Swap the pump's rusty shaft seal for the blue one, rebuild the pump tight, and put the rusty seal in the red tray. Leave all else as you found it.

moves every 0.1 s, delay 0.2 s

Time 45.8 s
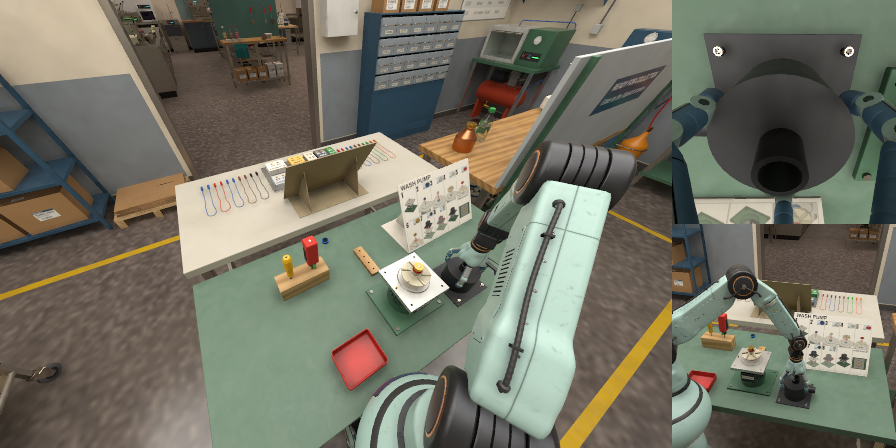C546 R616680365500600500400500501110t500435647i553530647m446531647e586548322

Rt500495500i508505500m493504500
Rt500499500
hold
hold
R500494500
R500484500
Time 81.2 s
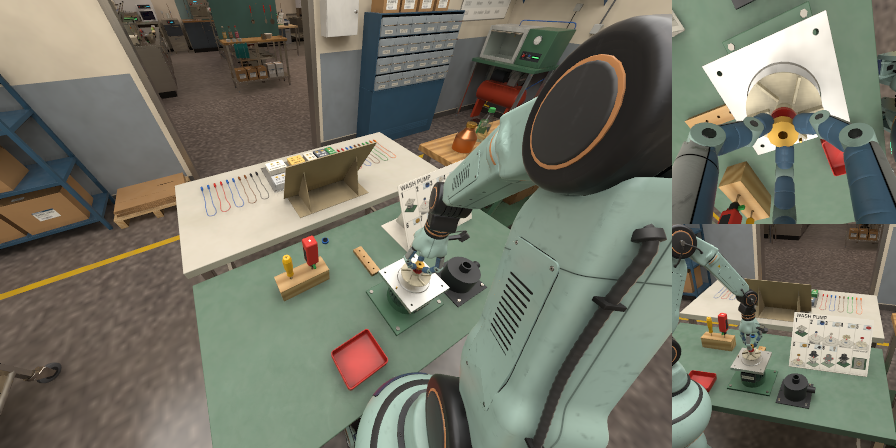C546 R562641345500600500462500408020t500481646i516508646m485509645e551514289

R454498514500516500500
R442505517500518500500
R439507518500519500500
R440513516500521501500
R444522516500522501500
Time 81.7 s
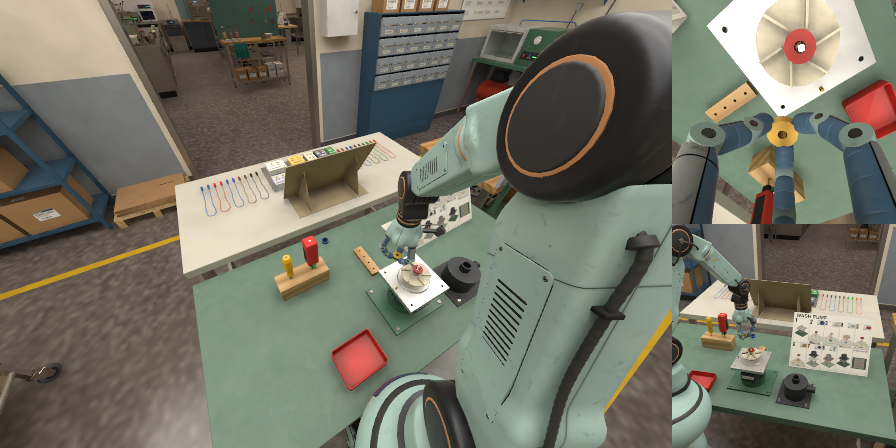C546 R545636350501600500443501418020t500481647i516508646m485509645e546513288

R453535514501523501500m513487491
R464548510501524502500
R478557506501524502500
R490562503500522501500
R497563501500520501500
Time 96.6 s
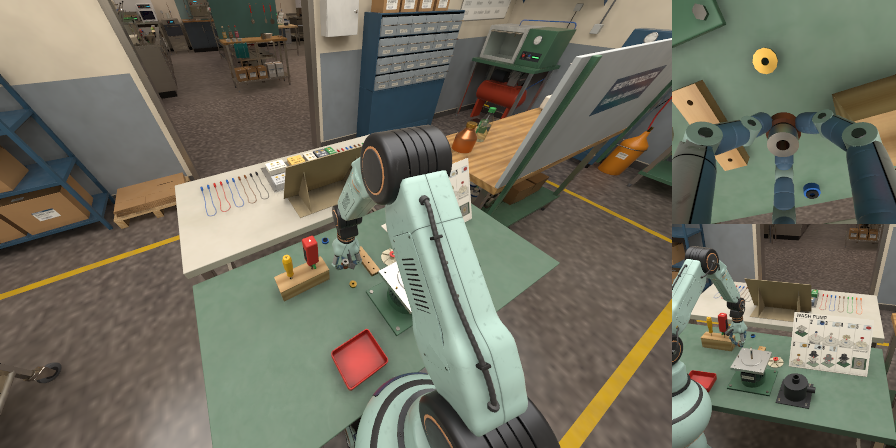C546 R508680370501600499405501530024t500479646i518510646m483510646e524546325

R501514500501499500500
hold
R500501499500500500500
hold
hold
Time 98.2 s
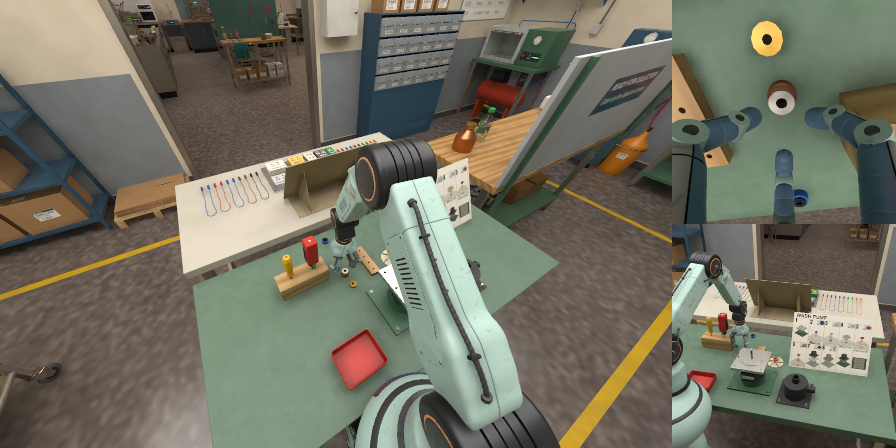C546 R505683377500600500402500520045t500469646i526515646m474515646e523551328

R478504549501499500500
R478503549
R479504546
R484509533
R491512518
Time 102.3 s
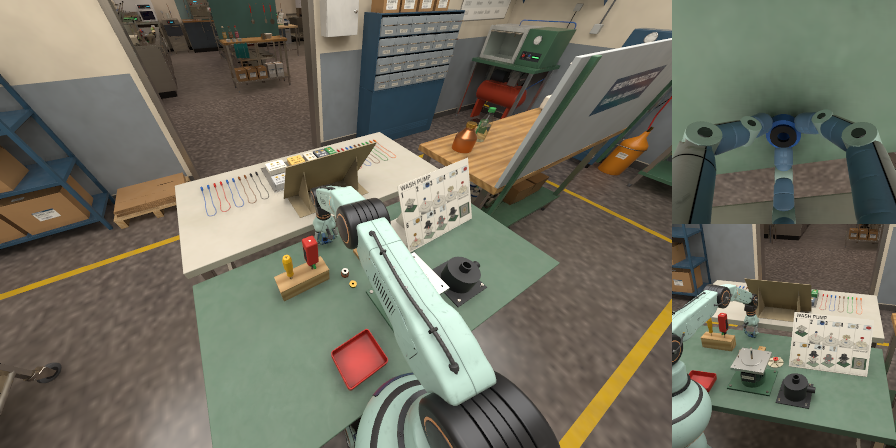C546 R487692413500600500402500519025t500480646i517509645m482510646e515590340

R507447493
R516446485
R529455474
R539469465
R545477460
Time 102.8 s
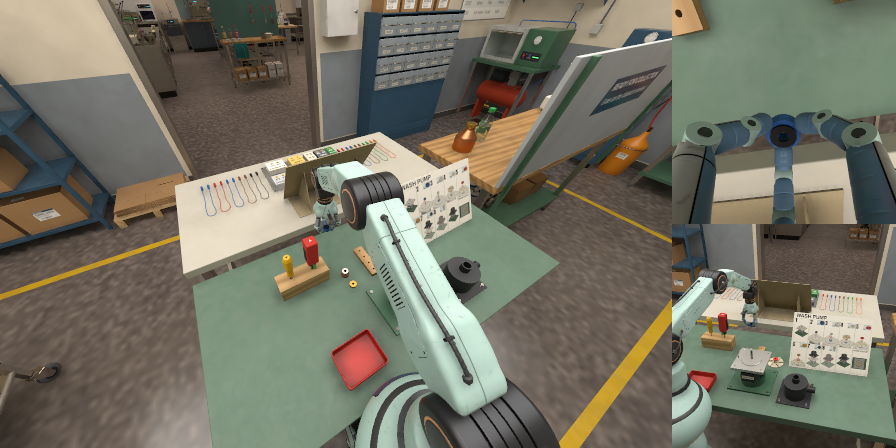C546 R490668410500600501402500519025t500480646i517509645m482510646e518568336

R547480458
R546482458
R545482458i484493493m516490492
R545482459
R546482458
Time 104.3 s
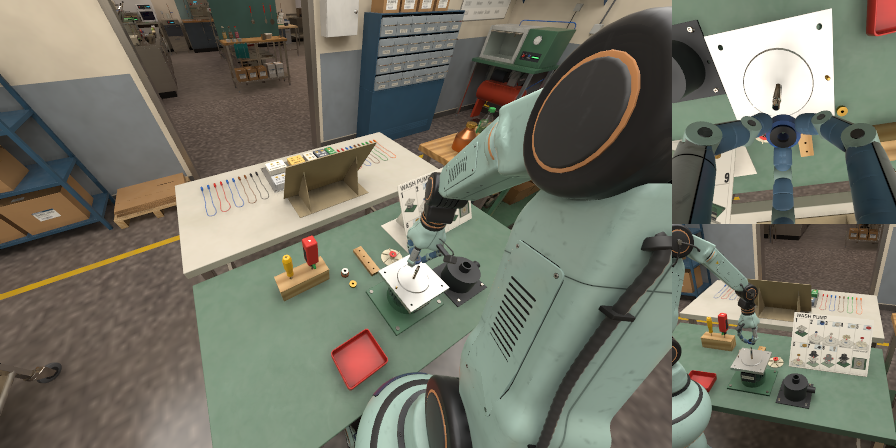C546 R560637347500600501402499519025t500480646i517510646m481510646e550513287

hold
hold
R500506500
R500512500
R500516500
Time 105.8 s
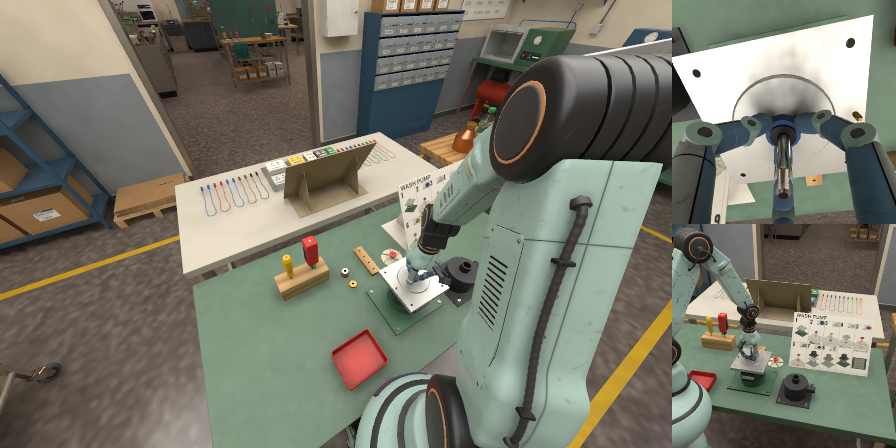C546 R562657345500600500402501519025t500480646i517509646m481510646e553520302

hold
R500500500i485493493
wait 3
Rt500508497i491496496m510494496
R500500500500501500500t500501499i498499499m502499499
Rt500498500i501501500m499501500
R500497500t500496500i503502500m497502500
R500487500t500493500i507504500m494503500
R500476500t500493500i507504500m494504500
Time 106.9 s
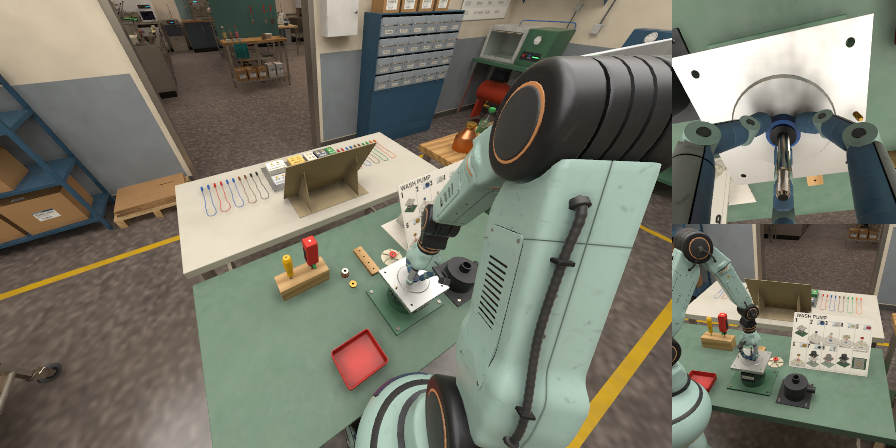C546 R562657345500600500402500520027t500478646i518510646m480510646e553520302

R500466499
R499460500t500498501m498502501
R494458503500498500500i501501501
R486462507500497500500
R471485515500495500500
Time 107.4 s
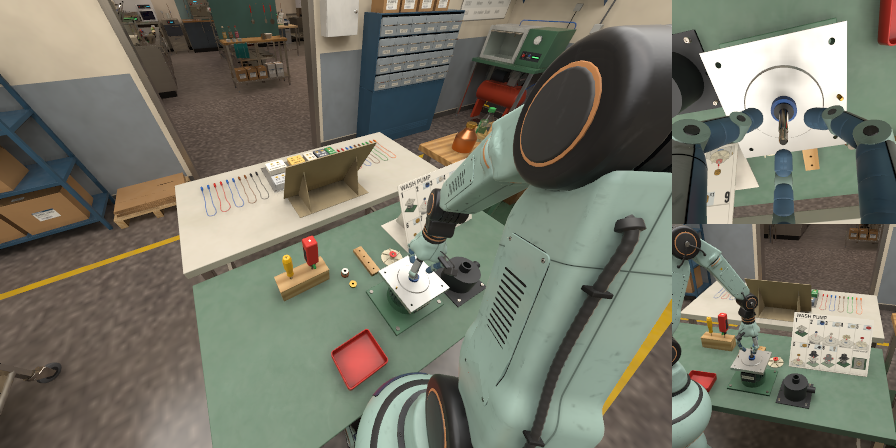C546 R562643345500600500402500520043t500470646i526514646m474515646e551514290

R457513521499494500500
R451527525499495501500
R450529526500495501500
R450528524501495501500
R450528523501495501500
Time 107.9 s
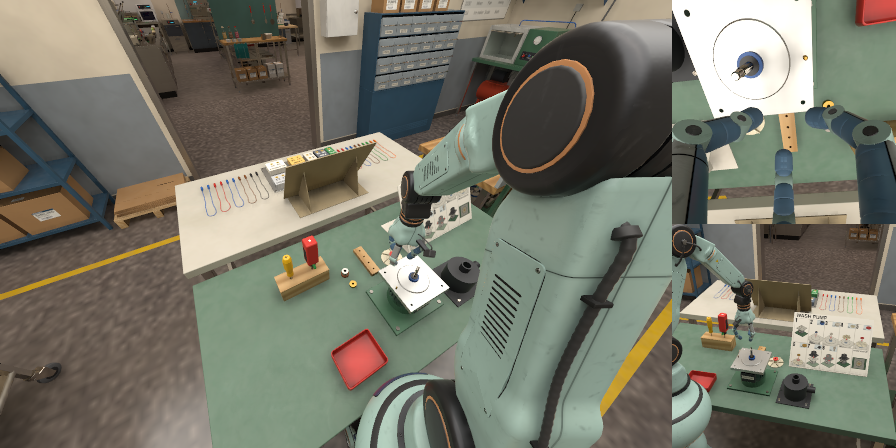C546 R545639353501600500401501512044t500470647i526515647m474515647e546515292

R451532523500494501500
R454536522500493501500
R460544519501494501500
R468550515501495501500
R479553510501496501500
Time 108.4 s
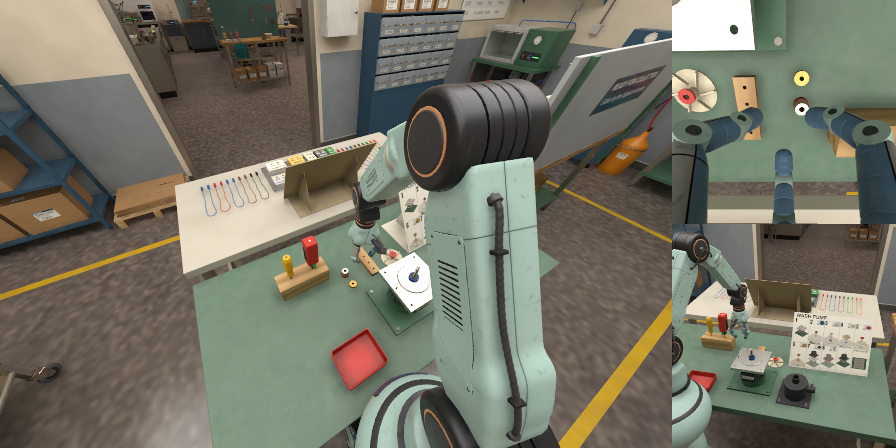C546 R519655366501600499400501501044t500470647i526515647m474515647e533528311

R488552506501497501500
R494541503501498501500
R498529501501498501500
R500514500
hold
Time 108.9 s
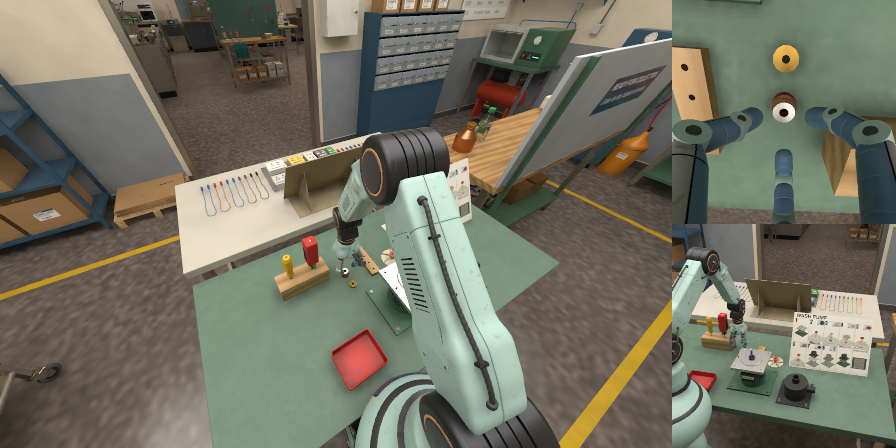C546 R508681370500600499400500494044t500470647i526515647m474515647e524546325

R501501499
hold
hold
hold
R500507500
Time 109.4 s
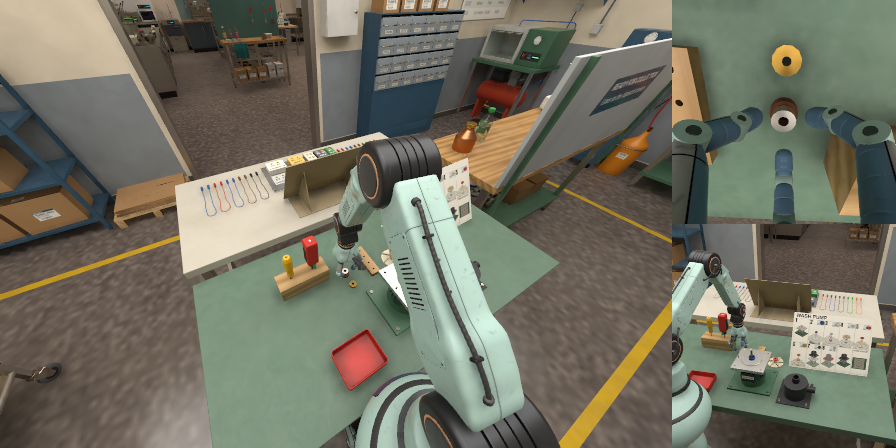C546 R508684370500600500400500493044t500470647i526515647m474515647e524548327

R500513500
R501513500
R501509499
R500505499
hold
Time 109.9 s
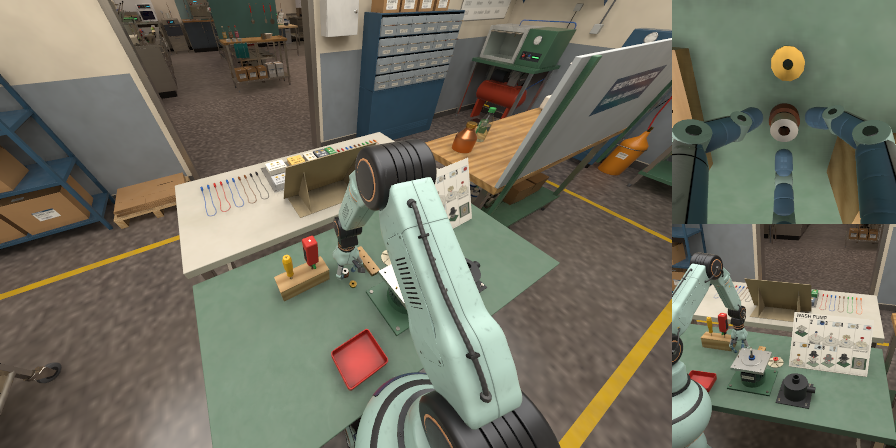C546 R509689370500600500400500493044t500470647i526515647m474515647e523551329

hold
hold
Rt500513500i489494500m511494500
hold
Rt500509499i492495499m508495499
Rt500505498i493496497m507496497
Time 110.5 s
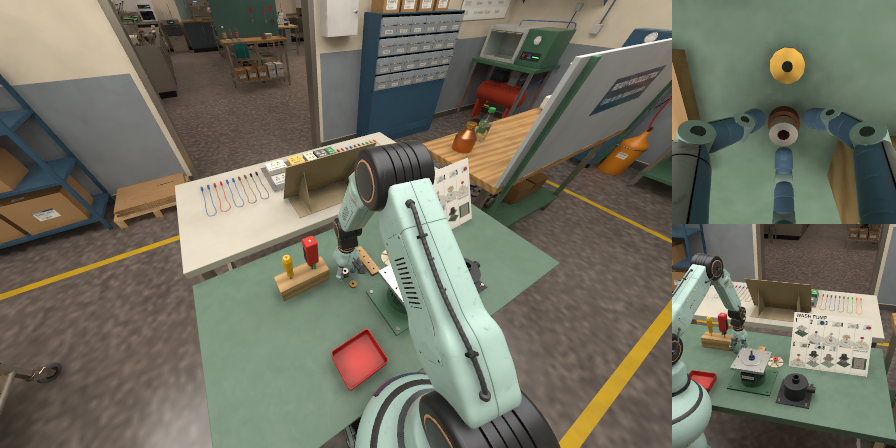C546 R509690370500600500400500493033t500476647i522513647m478512647e523552329

Rt500509496i488493494m512493494
Rt500514493i482490490m518490490
hold
Rt500513494
Rm518490490
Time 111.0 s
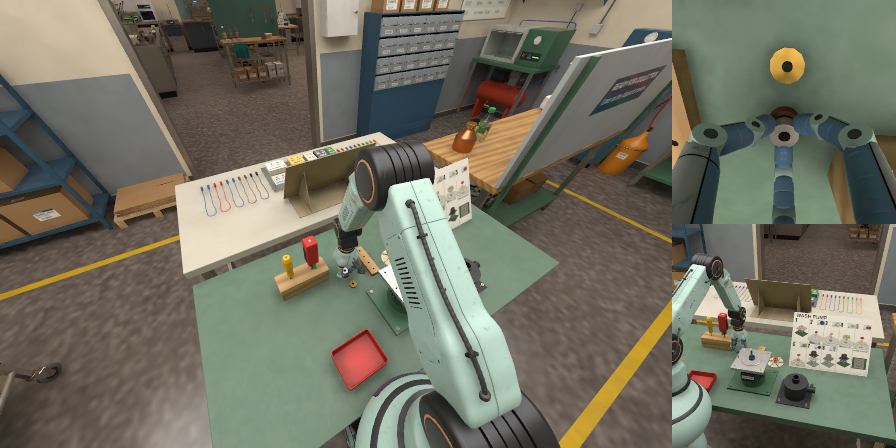C546 R509690370500600500400500493019t500483646i515509646m484509646e523552329

hold
R500495500
R500486500
R500472500
R500459500
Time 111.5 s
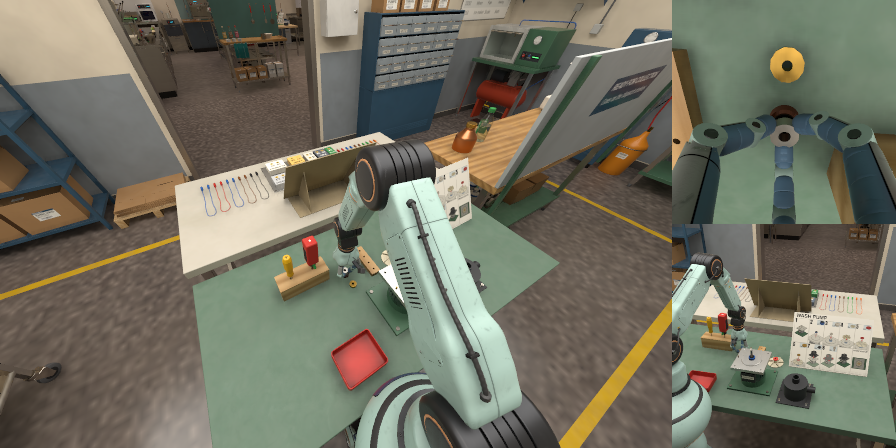C546 R509688370500600500400500493019t500483646i515509646m484509646e523551329

R502450500
R504446498
R511447495
R522452489499500499500
R534461484
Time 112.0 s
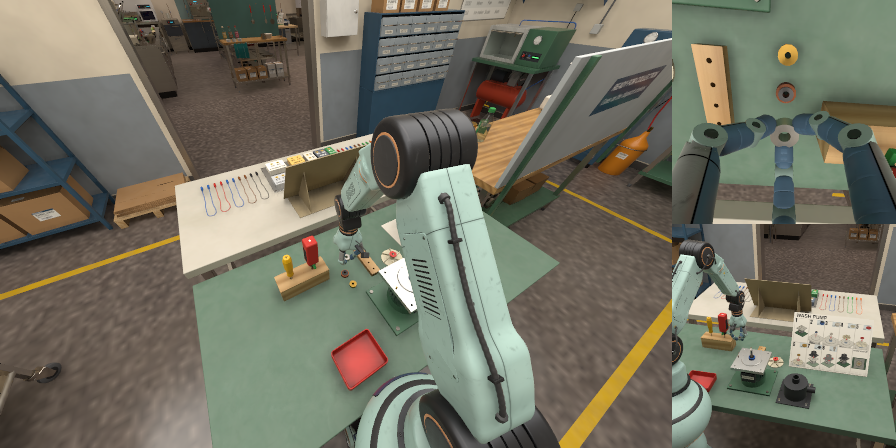C546 R510664370499600501400499493019t500483646i515509646m484509646e527536318

R543471480
R547478478
R549481477
R550483477
R550483476
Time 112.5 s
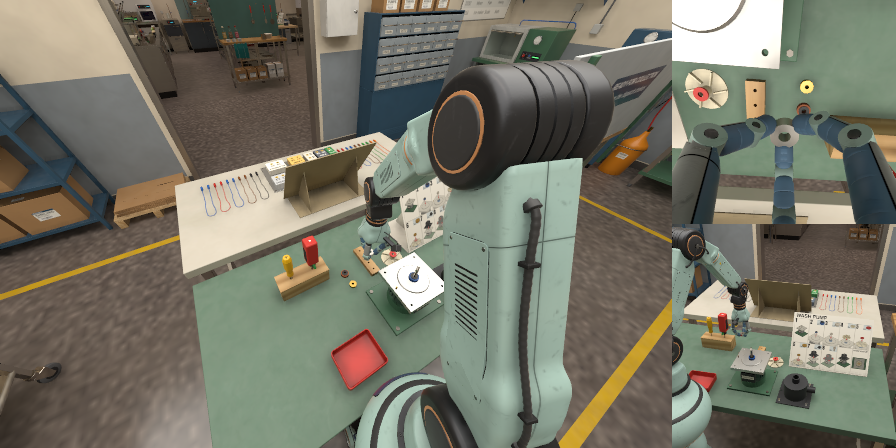C546 R530646360500600500400500493019t500483646i515509646m484509646e539521303

R550483476
R549484477
R542490481
R529499487i483492491m517489490
R516505493
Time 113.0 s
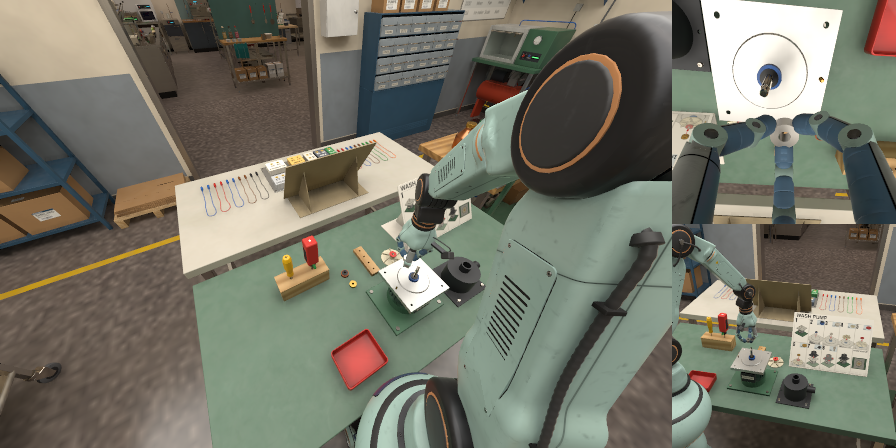C546 R556637348499600501400499493019t500483646i515508646m484509646e549513288

hold
hold
hold
R501506499
R501513499
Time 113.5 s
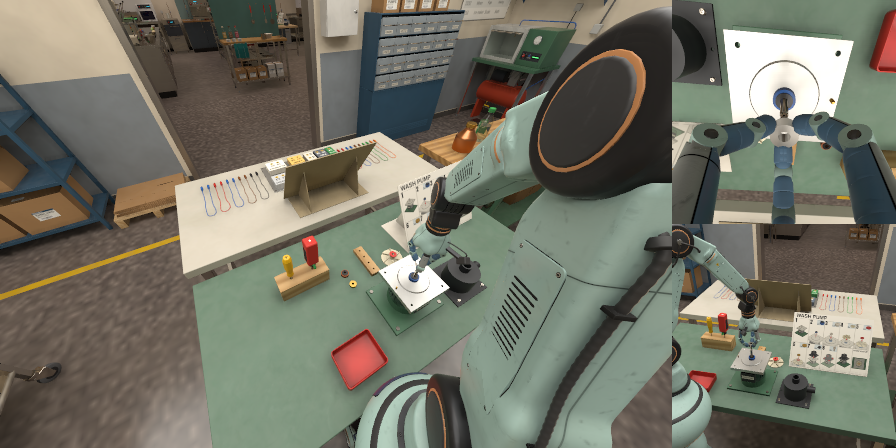C546 R562638345500600500400500493019t500483646i515509646m484509646e551513286

R501518500
R500521500
R500524500
R500525500
R500520500
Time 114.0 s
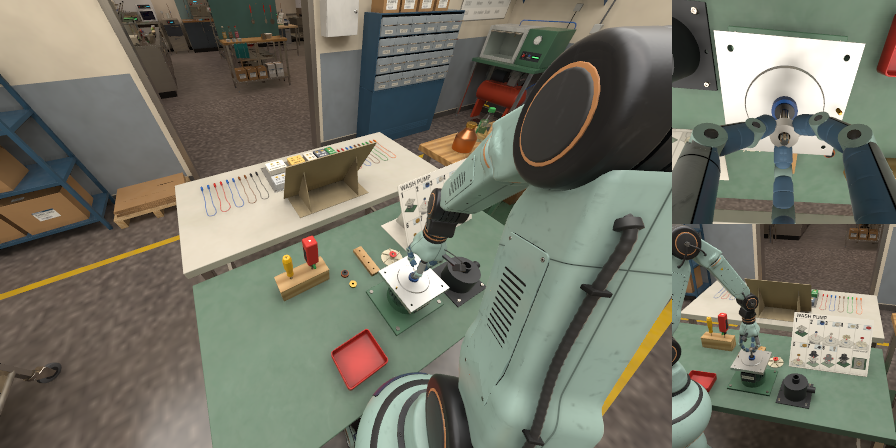C546 R563647345500600500400500493019t500483646i515509646m484509646e552515292

R500512500
R500505499
hold
hold
Rm518491490
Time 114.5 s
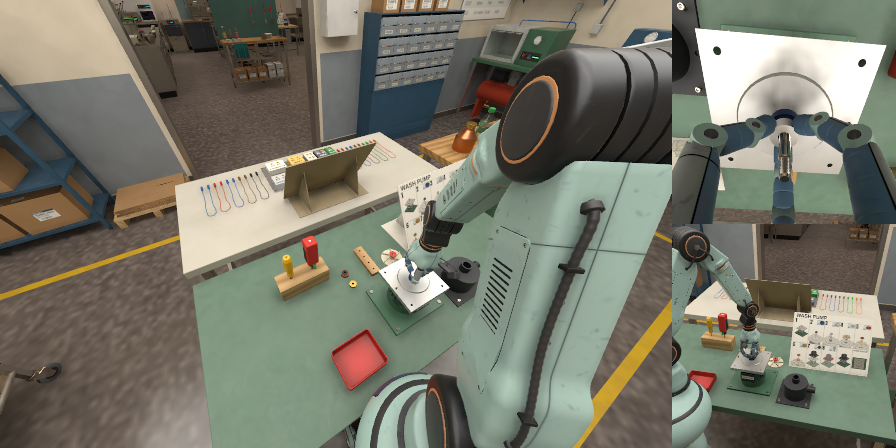C546 R563654345500600500400500493019t500483646i515509646m484508646e553519299

Rt500509496i488494494m514493493
Rt500503499i496498498m505497498
R499500500500501500500t500499500i501500500m499500500
R500499500t500497500i503502500m497501500
R500497500t500495500i504502500m496502500
R500487500t500487500i511506500m490506500
R500476501500501500500t500489500i509505500m492506500
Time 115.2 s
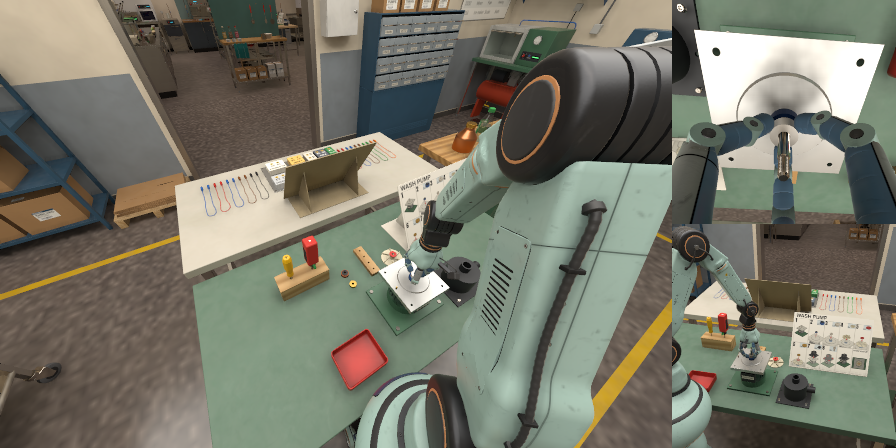C546 R563654345500600500400500494024t500481646i517510646m481510646e553518299

R500467502500506500500t500493500
R500466507500514500500m498502500
R498484526500528500500
R497505545500540500500
R496516554500545501500
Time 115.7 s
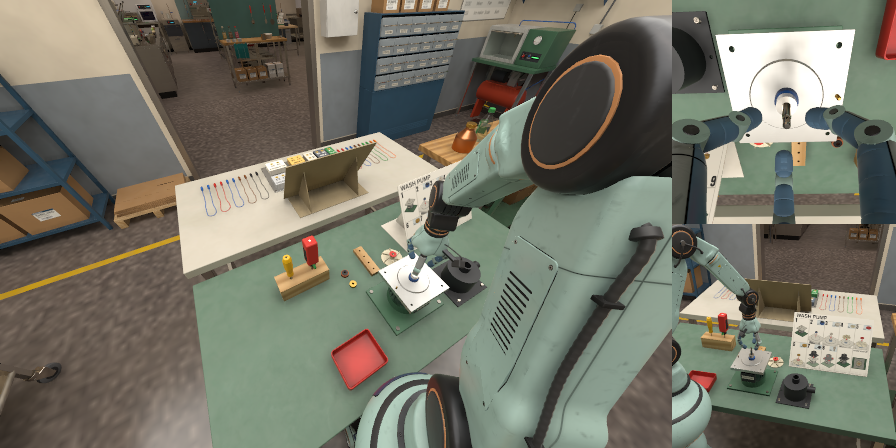C546 R562640348500600501401500510045t500469646i526515646m473515646e551514290

R496517554500547501500
R496517547501548500500
R496519541501548500500
R497523536501547500500
R498530533501548500500
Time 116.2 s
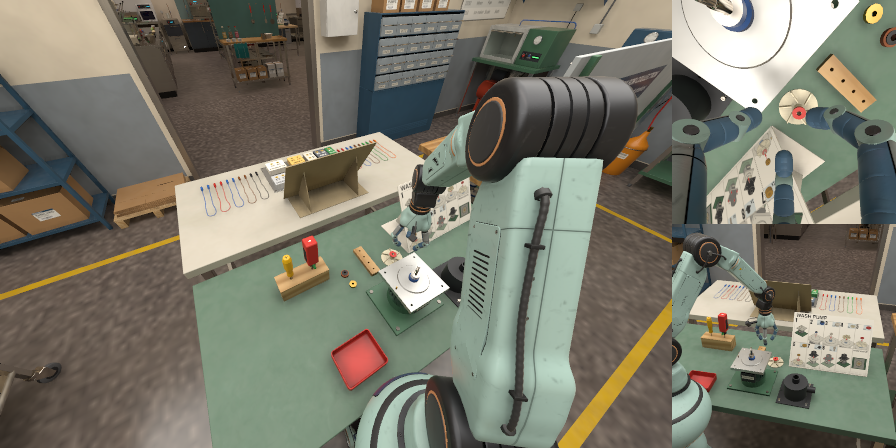C546 R560648374500600499443501582046t500469646i526515646m473516646e552525309

R498540529502548500500
R498548523502547500500
R498553514501545500500
R499553506501541500500
R500542502502532500500
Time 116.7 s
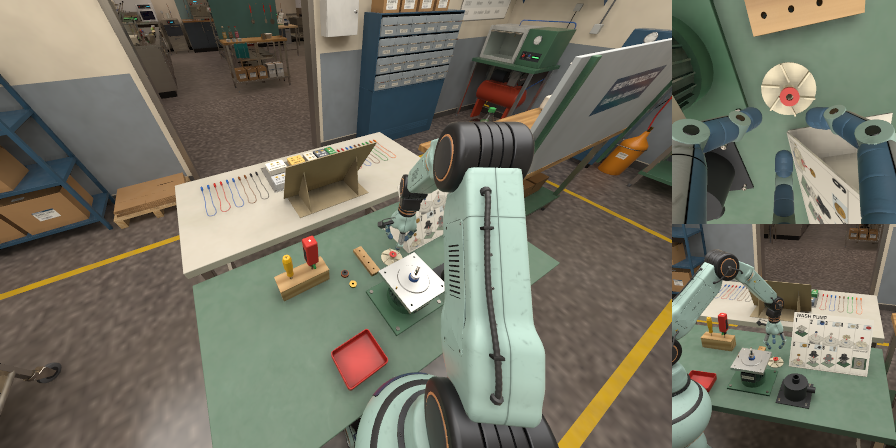C546 R559668390500600499527501596046t500469646i526515646m473516646e552543327

R501528500502522500500
R500514499501511500500
hold
R500500500
R501500500500500500500
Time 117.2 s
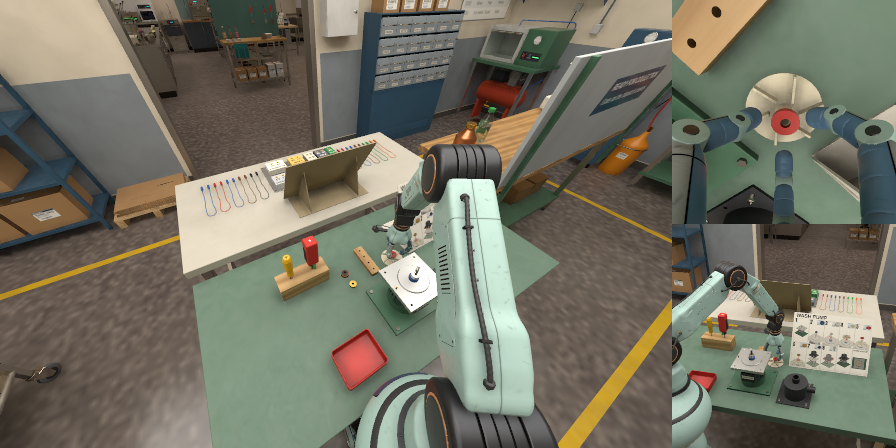C546 R558684391500600500566500575046t500469646i526515646m473516646e553555335

R501501500
R500506499500498500500
R500511499500497500500
R500514500500497500500
R500514501
R500512500
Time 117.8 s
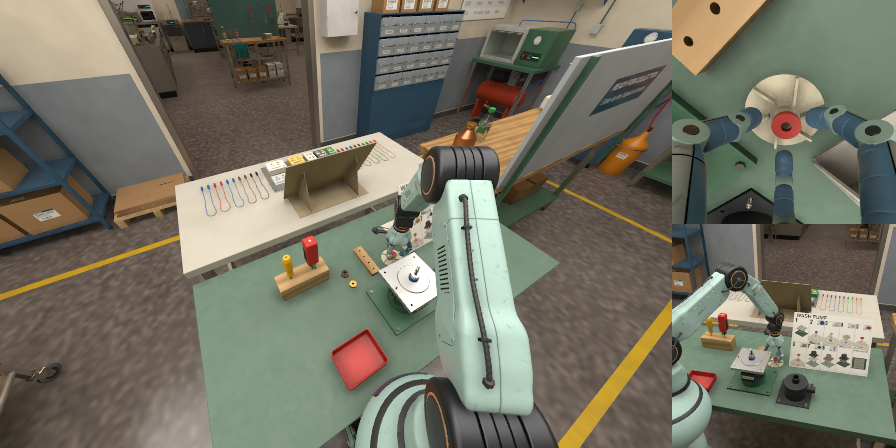C546 R559687390500600500564500577046t500469646i526515646m473516646e553557336

R500509499
R500504500
hold
hold
hold
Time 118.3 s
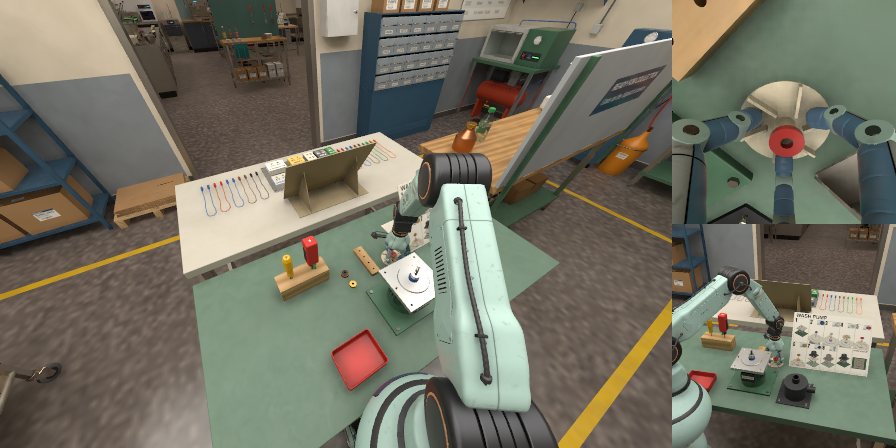C546 R559692391500600500563500578046t500469646i526515646m473516646e553561338

Rt500511500i491495500m510494500
hold
Rt500512500i490494500m510494500
Rt500503500i495497500m505497500
Rt500504498i495497498m506497497
Rt500509496i489493495m512493494
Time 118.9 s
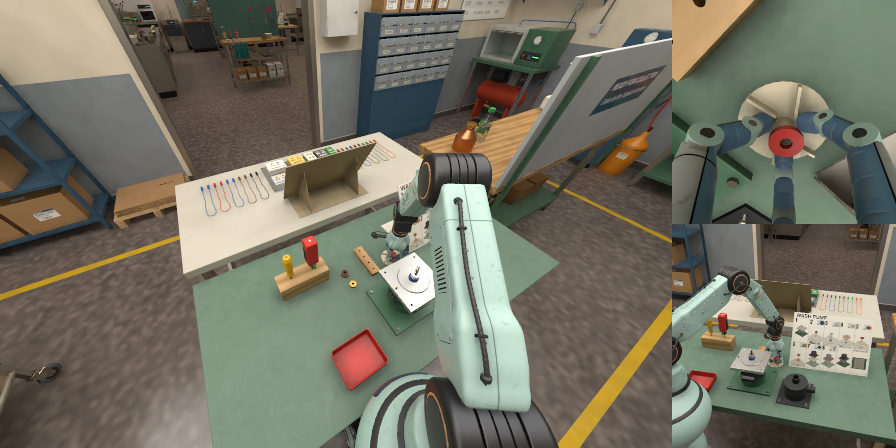C546 R559692391500600500563500578023t500481646i517510646m483510647e553560338

Rt500514494i485491491m516491491
hold
Ri486492492
Rm514491492
Ri486492492
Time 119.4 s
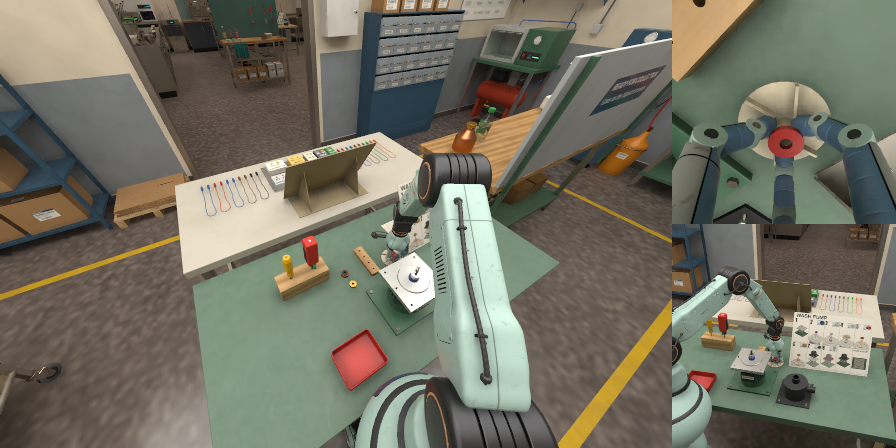C546 R559692391500600500563500578016t500484645i514508645m487508645e553561338

Rt500512494i485492492m515491491
R500495500
R500486500t500513494i485491491m516490491
R500471500
R500457500
R500445500
R501437500
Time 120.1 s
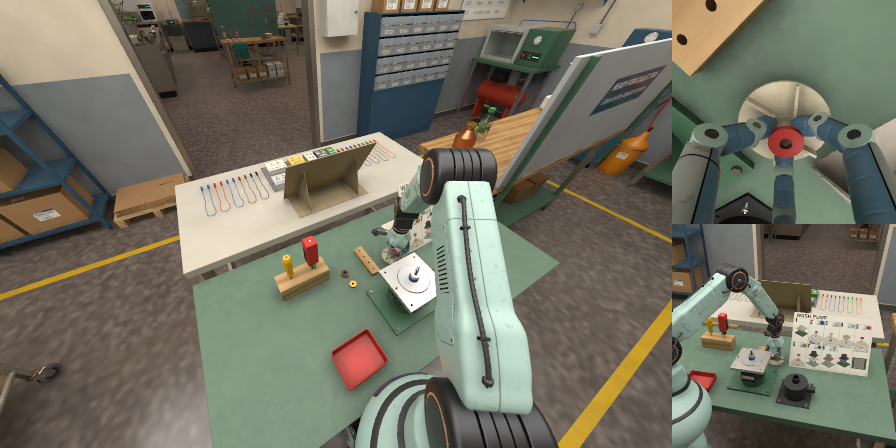C546 R559686391500600500563500578015t500484645i514508645m487508645e553556336

R501436496
R501435490
R501440478
R502451462
R504464449
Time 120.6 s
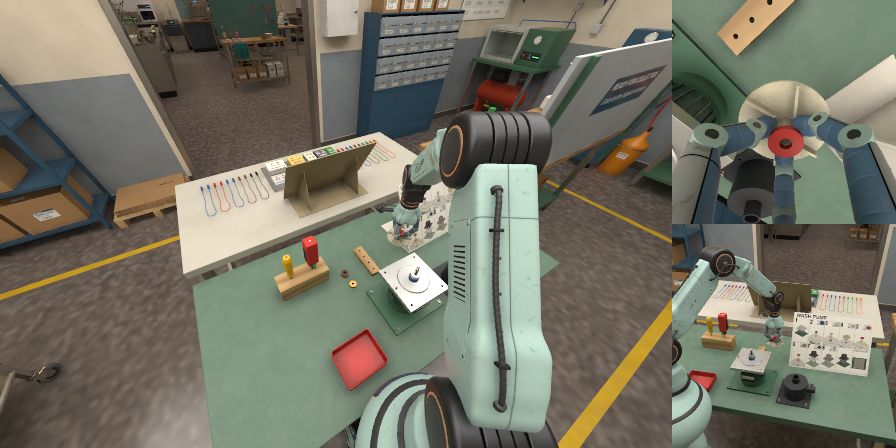C546 R559653389500600501563499578015t500484646i514508645m487508645e552536321

R504477441
R504486437
R504491437
R504497448
R503506467
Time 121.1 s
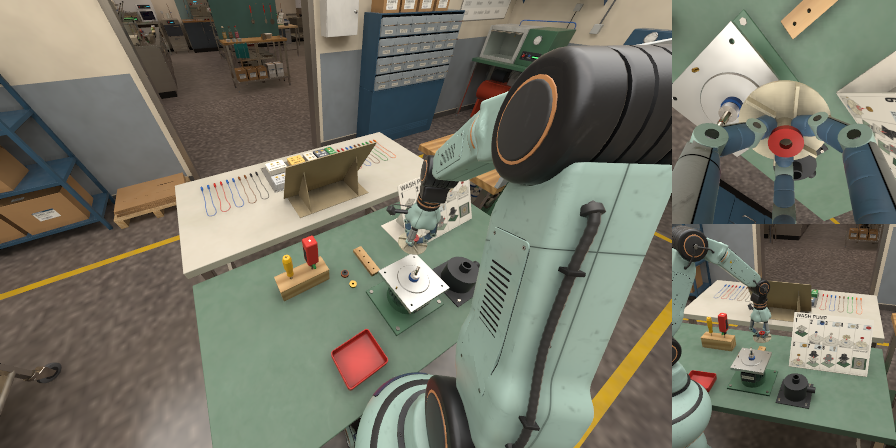C546 R561635362500600501563499578015t500484646i514508645m487508645e551517295

R501509484
R500505495
hold
hold
R500505499t500513493i484492491
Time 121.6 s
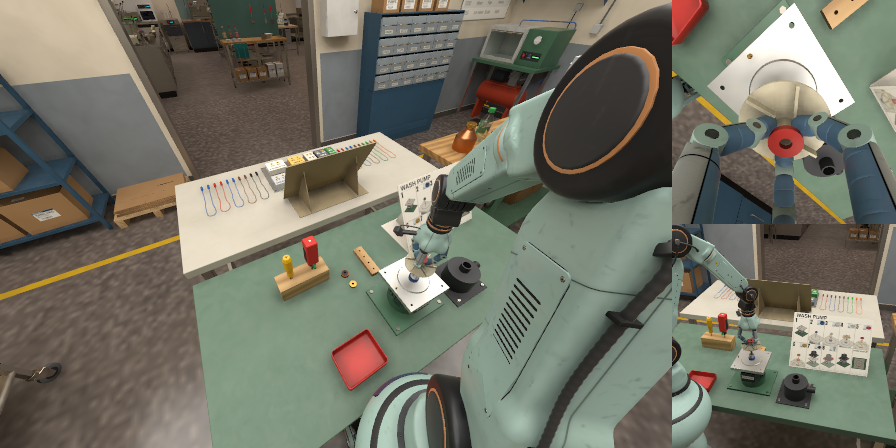C546 R562636345500600500563500578015t500484646i514508645m487508645e551512285

R501511499
R501515500
R500517500
R499520500
R500519500
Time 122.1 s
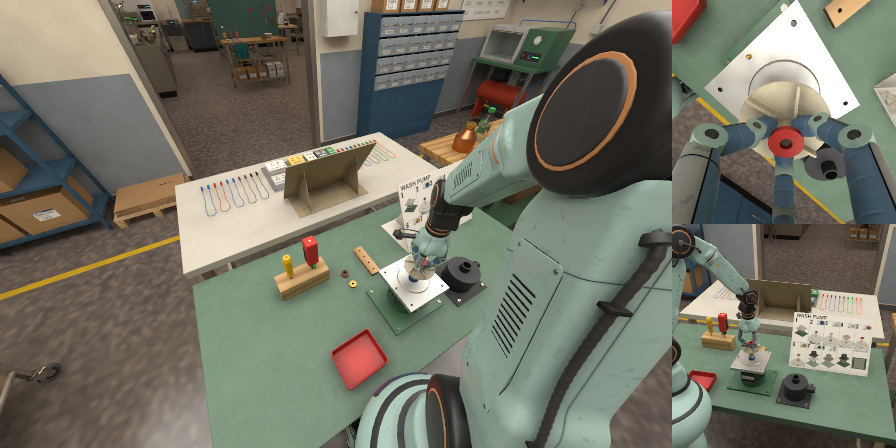C546 R563640345500600500563500578015t500484645i514508645m487508645e551513288

R500515500
R500510499
hold
R500501500
hold
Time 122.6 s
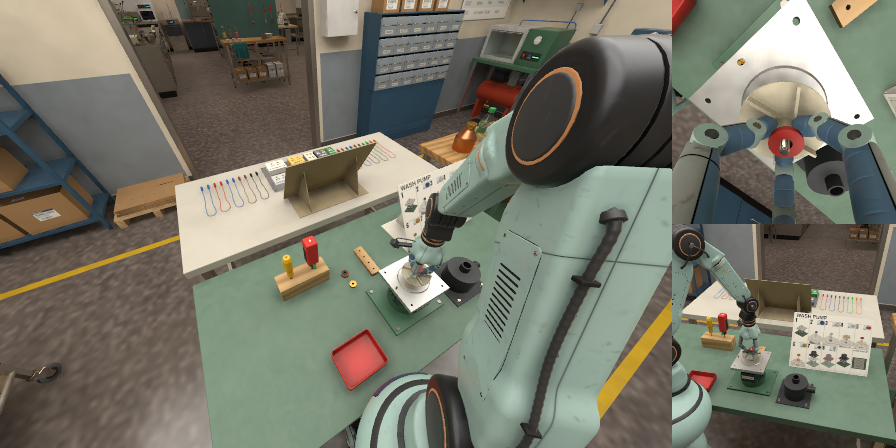C546 R562649345500600500563500578015t500485645i514508645m487508645e552516295

hold
Rt500510495i488493494m512493493
Rt500503498i496498498m504497498
Rt500499500i501500500m499500500
Rt500497500i503502500m497501500
Rt500495500i504503500m496502500
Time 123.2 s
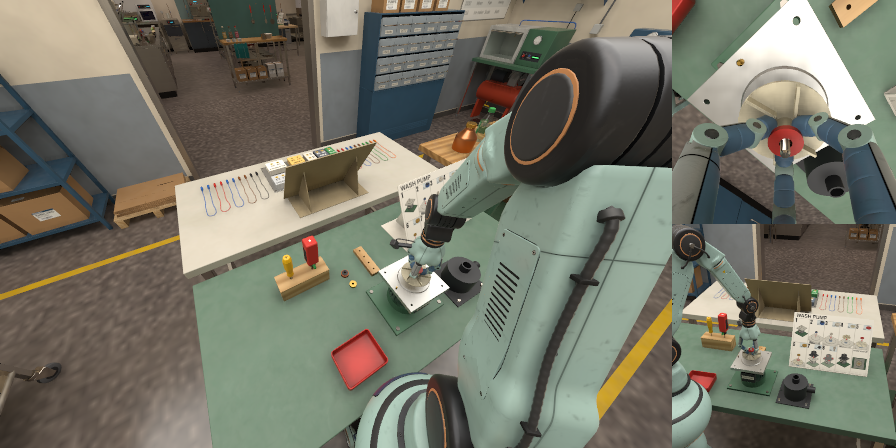C546 R562649345500600500563500578017t500484645i514509645m486508646e552517295

Rt500488500i511506500m489506500
Rt500488501i510506501m488507501
Rt500493501i507503501m492504501
hold
hold
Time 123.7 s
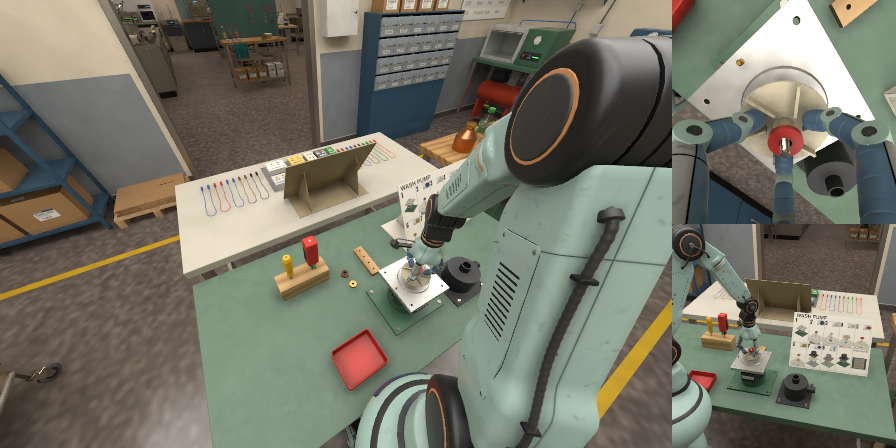C546 R562649345500600500563500578041t500471646i524515646m475514646e552517295

R500498500
R500488500
R499476500
R491469502500494500500
R480470506500488500500
R463482511500485500500
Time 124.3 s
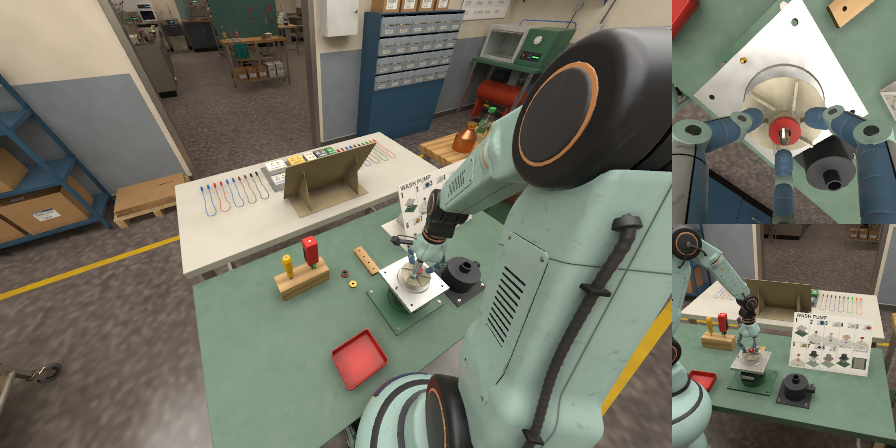C546 R562644345500600500563500578043t500470646i526515646m474515646e552515291

R448496516500483500500
R441503518499482500500
R440507518499481501500
R443517516500479501500
R448529515500477501500
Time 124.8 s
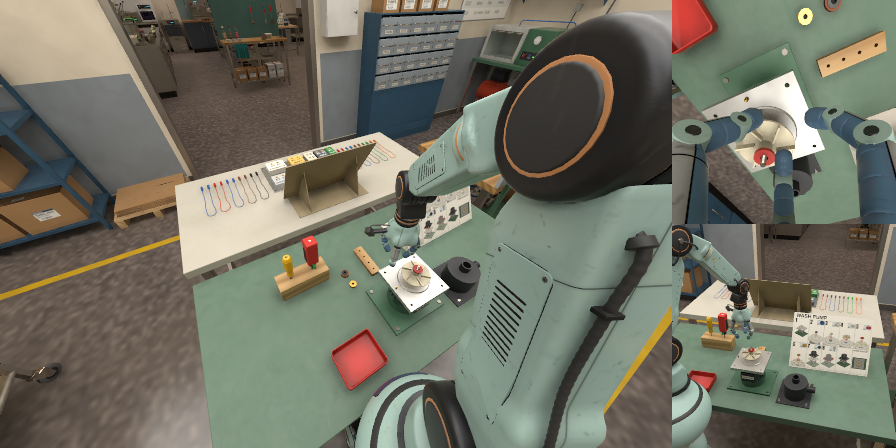C546 R541636351501600500538500592043t500470646i526515646m474515646e544514289

R460543512500477501500
R473554508500477501500
R487560504501479501500
R495562501501481502500
R499561500500482501500
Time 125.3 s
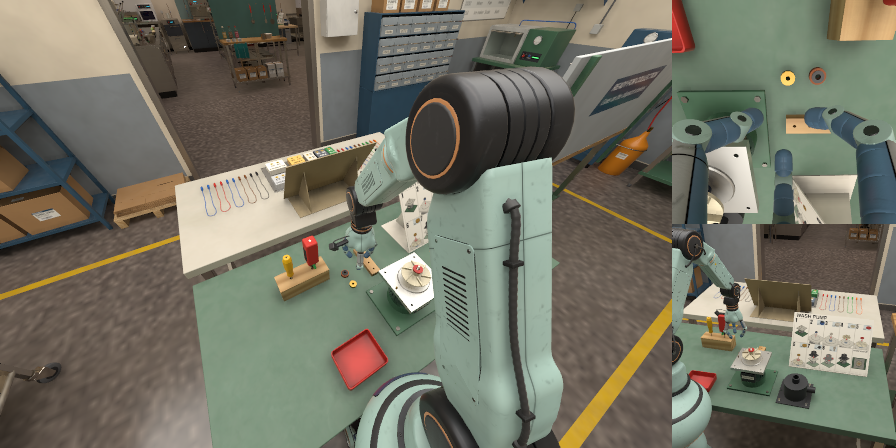C546 R517654358501600499498501600043t500470646i526515646m474515646e533524306

R501556500500484501500
R501544499501488501500
R501528500501492500500
R501513500
hold
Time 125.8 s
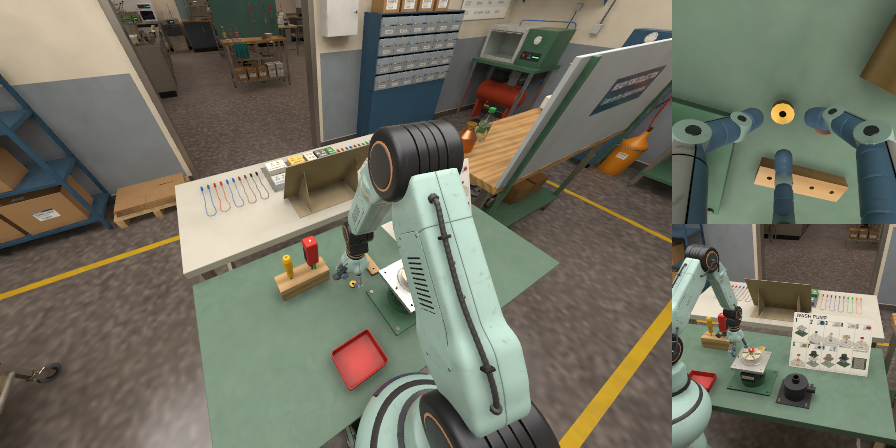C546 R516684358500600499468501595043t500470646i526515646m474515646e527542323

hold
R500500499
R500502499
R501508500
R501513500
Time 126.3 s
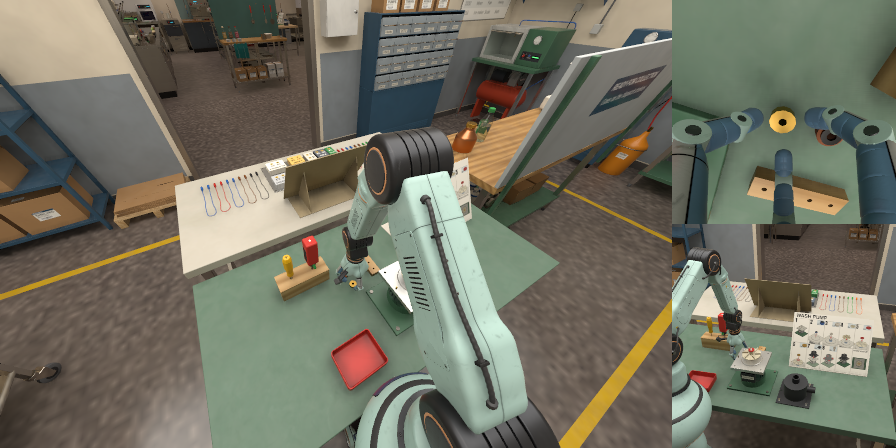C546 R516687358500600500465500594043t500470646i526515646m474515646e526545325

R501514500
R500511500
R500506500
hold
hold
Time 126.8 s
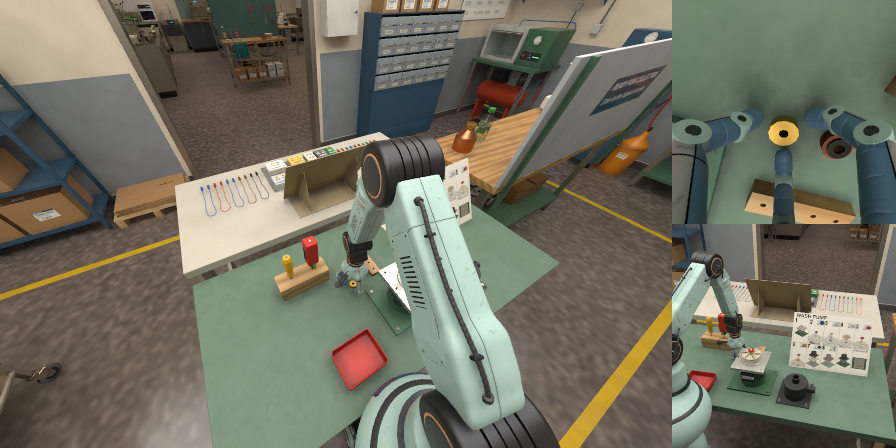C546 R516693358500600500465500594043t500470646i526515646m474515646e525549328

R500501500
R500503500
R500500500i500501501m500501500
Rt500499500
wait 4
Rt500504500i496498500m504498500
Rt500512500i489494500m510494500
Rm510494500
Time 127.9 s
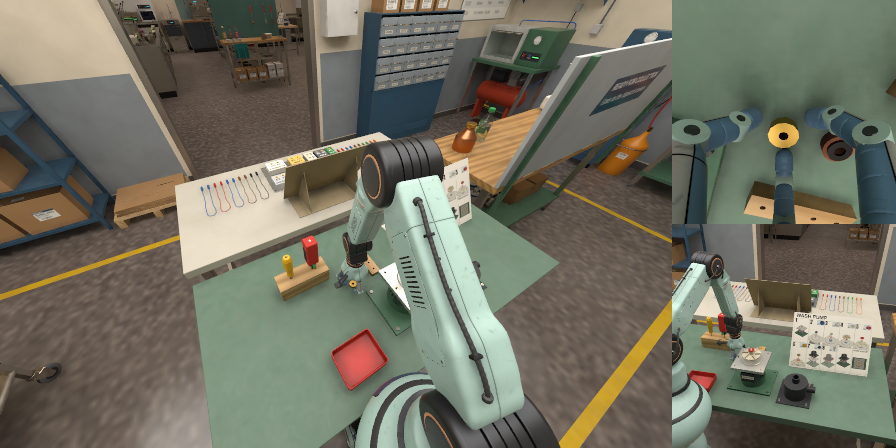C546 R516693358500600500465500594044t500470646i526515647m474515646e525549328

Rt500501499i497498499m502499499
Rt500506498i492495497m508495497
Rt500511495i486492492m514492493
Rt500515494i482490490m518490491
hold
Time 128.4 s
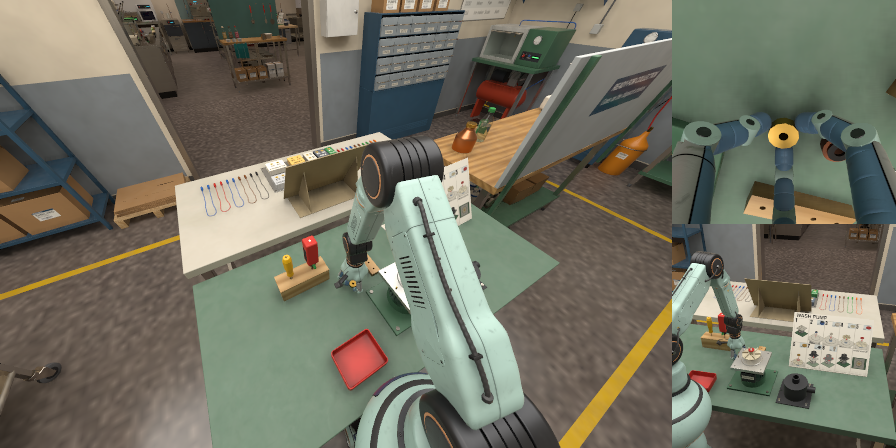C546 R516693358500600500465500594025t500479646i517510646m482510646e525550328

Rt500512495i484492492
hold
hold
hold
R500499500
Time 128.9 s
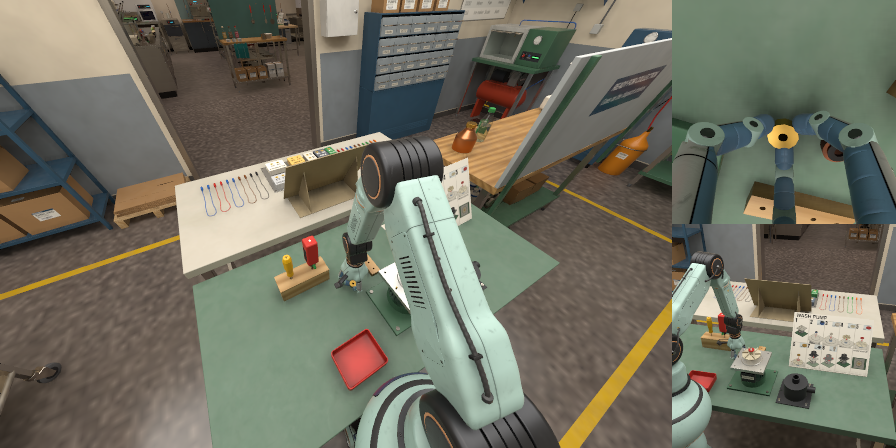C546 R516693358500600500465500594021t500482646i515508645m483510646e525550328

R500492500500498500500
R500483500500495500500
R501472499500485500500
R501461500500473500500
R502451500500465500500
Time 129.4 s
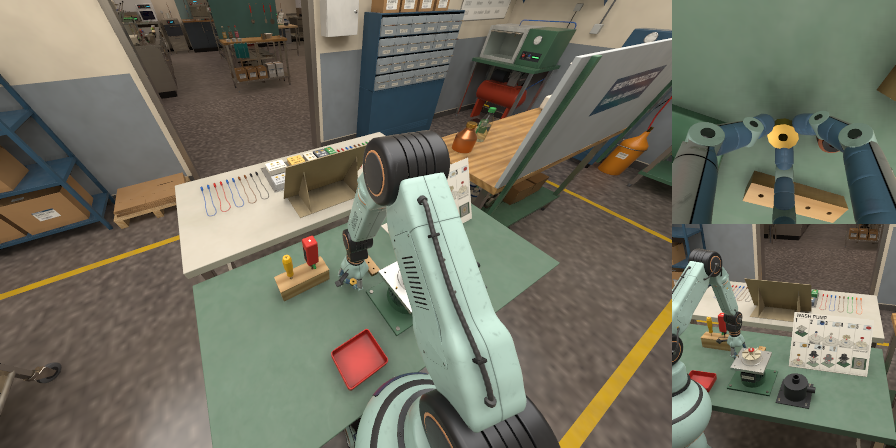C546 R516688358500600500459500591021t500482646i515508646m483510646e526547326

R504445499499460500500
R512445496499458499500
R521450494500456499500
R528461492499455500500
R532472491499455499500
